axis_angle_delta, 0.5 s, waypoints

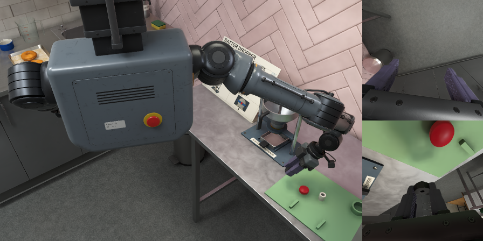R 76 -580 94, 14 55 -82, -97 24 0, 29. L 636 204 232, 0 0 -100, 0 100 0, 94. Base. Camera -749 -36 1159, 75 -10 -66, -17 -99 -3

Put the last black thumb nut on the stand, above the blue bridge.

right position: 1.0 -2.5 6.9; rotation: 0.00 0.00 1.00 34.1; gripper: 0.0
left position: 0.0 0.0 0.0
base: 0.0 0.0 0.0
